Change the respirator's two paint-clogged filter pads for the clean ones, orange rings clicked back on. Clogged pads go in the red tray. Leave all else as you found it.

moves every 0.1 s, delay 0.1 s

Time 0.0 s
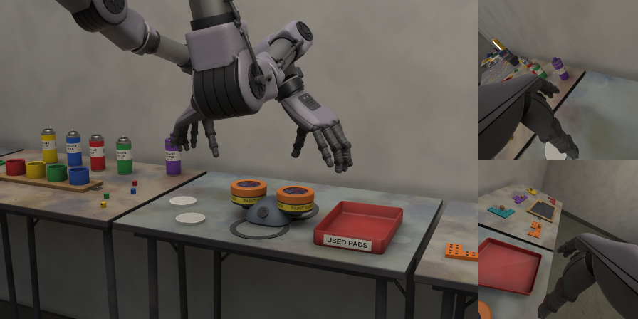C514 R537578556506599513578504438096t515488623i526605624m505606625r484606622l460602603e493533485 L473595649512599509562500421096t515512623i526395624m505394625r484394622l460398603e425504582

hold
Lm500502500
Lm500519499r501511501l501502501
Lm500544485r504542494l505524507
Lm500555462r505563467l511553495
Li500501500m500541456r503551448l512560467
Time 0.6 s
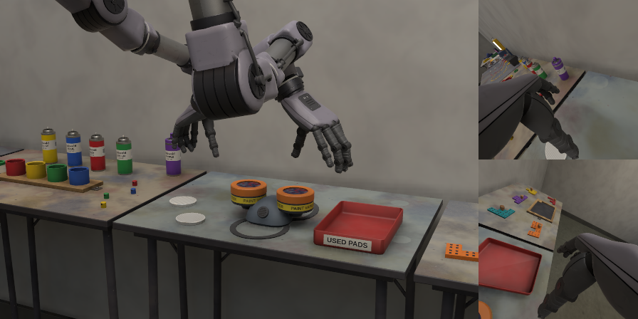C514 R538578556506599513578504438096t515488623i526605624m505606625r484606622l460602603e493533485 L473595649512599509562500421086t515512623i526395624m505428617r487423620l464413609e425504582

Lm500518469r501522457l507538454
Lr500504479l502510466
Li500499500m500501494r500501493l499499485
Lm500500495r500500495l500499493
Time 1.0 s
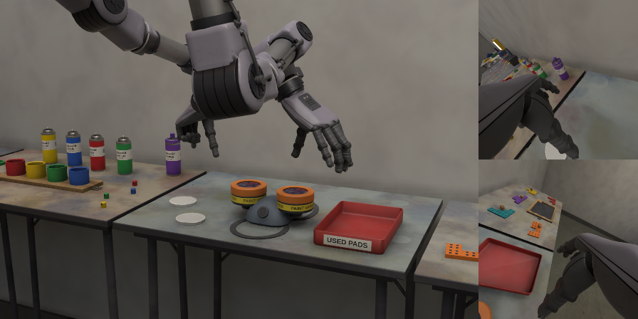C514 R538578556506599513578504438096t515488623i526605624m505606625r484606622l460602603e493533485 L473595649512599509562500421071t515512623i526396625m505457579r489460571l473463565e425504582

Rm500498500
Rm500481499r501490501l500498501
Rm500456485r504458494l505476507
Rm500445462r505437467l511447495
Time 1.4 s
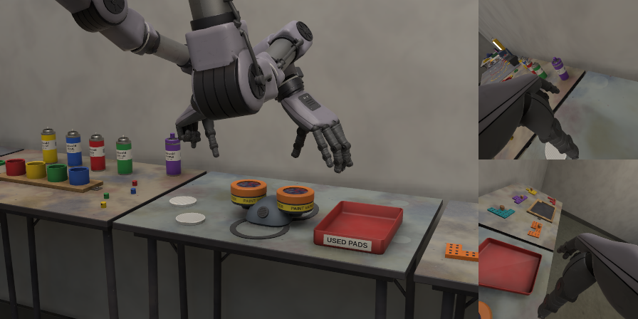C514 R538578556506599513578504438096t515488623i526605624m505594625r485600623l461600604e493533485 L473595649512599509562500421072t515512623i526395625m505456574r489460566l473462559e425504582

Ri500499500m500459456r503449447l512440467
Rm500482469r501478457l507462454
Rr500496479l502490466
Ri500501500m500499494r500499493l499501485
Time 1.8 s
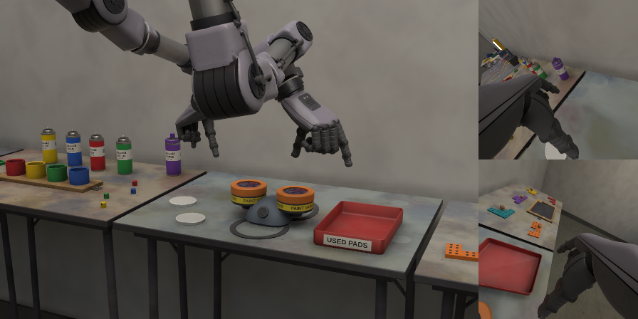C514 R538578556506599513578504438071t515488623i526604625m505544580r489540572l473536570e493533485 L473595649512599509562500421072t515512623i526395625m505456574r489460566l473462559e425504582

Rm500500495r500500495l500501493
hold
L500501502501503501500
L500502505503508503500
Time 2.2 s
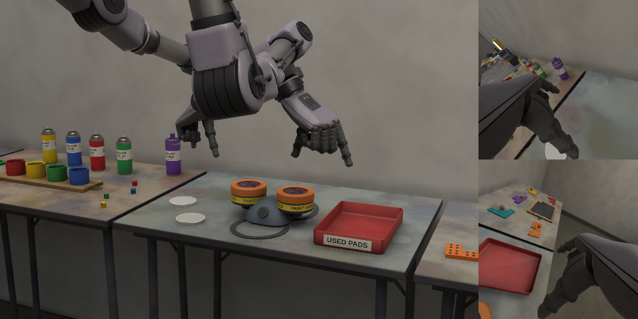C514 R538578556506599513578504438072t515488623i526605624m505544574r489540566l473538560e493533485 L473595649512599509562500421072t515512623i526395625m505456574r489460566l473462559e425504582

L499502508504513506500
L500503510506519508500
L502504511508524511500e500500500
L503506510509530514500
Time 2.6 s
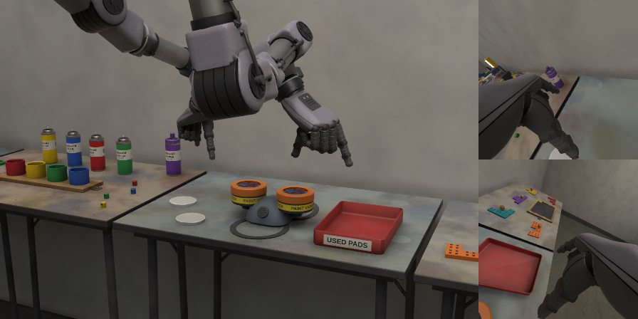C514 R538578556506599514578504438072t515488623i526605625m505544574r489540566l473538559e493533485 L473596652505599514543511410072t515512623i526395625m505456574r489460566l473462559e425505582

L506506511509535516500
L508507508510540519500
L511507505511543519500
L518505505512540511500
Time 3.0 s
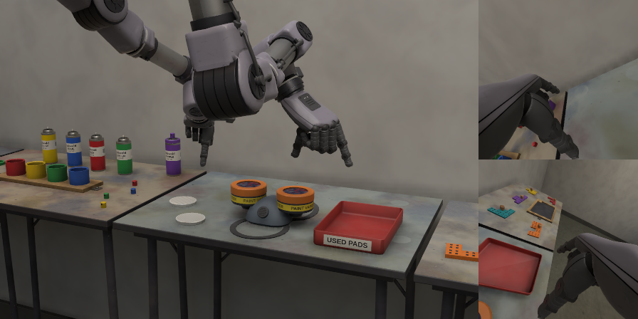C514 R537578556506599513578504438072t515488623i526605625m505544574r489540566l473538559e493533485 L475599657491595529488528405072t515512623i526395625m505456574r489460566l473462559e425504583

L523502505510534499500
L525500502505529489500
L525497497499526483500
L523493494492522478500e486515494
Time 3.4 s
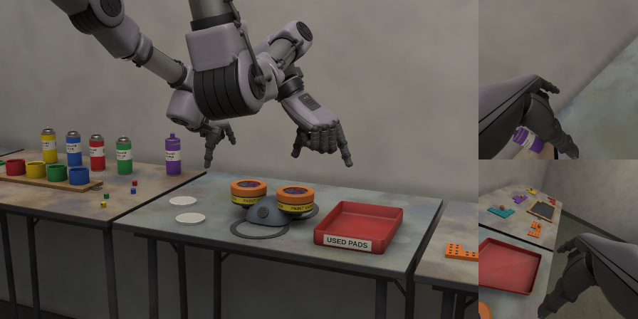C514 R538578556506599513578504438072t515488623i526605625m505544574r489540566l473538559e493533485 L485599658510591540448539424072t515512623i526395625m505456574r489460566l473462559e424505583

L520487492486517475500e488514493
L516482492481511477500e489513494
L511479492478509480500e489512493
L505479489476508484500e490511494
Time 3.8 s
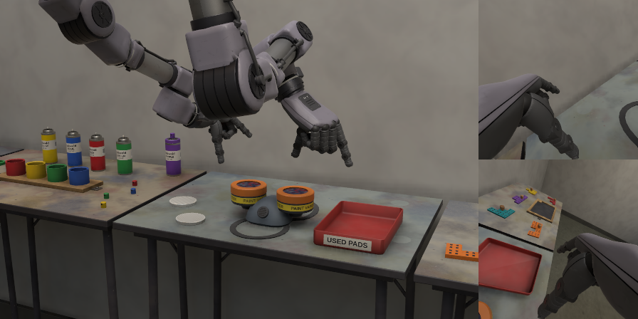C514 R537578556506599513578504438072t515488623i526605625m505544574r489540566l473538559e493533485 L494594654545588515444541428072t515512623i526395625m505456574r489460566l473462559e419510581

L498482487474507489500
L492484486474505494500
L488486486473504498500
L487483487475504502500
